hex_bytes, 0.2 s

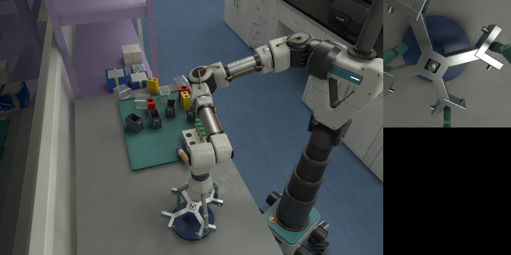R 39 963 619, 2 100 -1, 96 -2 -29, 158, tips 0 -83 199, 75 43 200, -75 43 200. Base. Camera 1054, 1 66 75, 100 -1 0

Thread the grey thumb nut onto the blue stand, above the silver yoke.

80A7FD6F88008008001D18008008007F07FA8018177ED801800800800
